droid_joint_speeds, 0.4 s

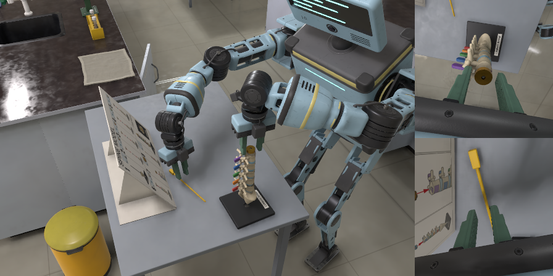R joints 117 13 -107 43 -65 75 112, 670 -140 55, -1 20 -98, -100 -7 -1, 22. L joints 135 15 -91 70 -73 100 -52, 560 77 274, 0 -1 -100, -95 31 -1, 38. Torso joints 420. Base. Camera 1137 655 1057, -44 -60 -67, -80 61 -2

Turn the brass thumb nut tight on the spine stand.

[0.01, 0.00, 0.00, 0.01, 0.00, 0.00, 0.01, 0.80, 0.12, -0.01, -0.20, -0.01, 0.16, -0.11, 2.00, 0.65, -0.001, 0.000, 0.000, 0.000]
